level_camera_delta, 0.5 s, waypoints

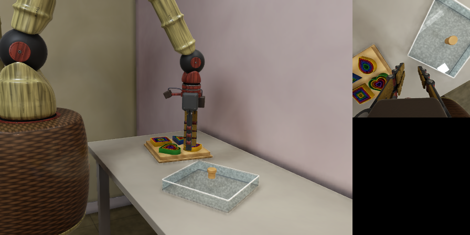R 52 339 1108, -1 100 1, -12 1 -99, 40. Base. Camera 446, 0 22 98, 100 -2 0

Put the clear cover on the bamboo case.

R566505355500467499500 B500500500
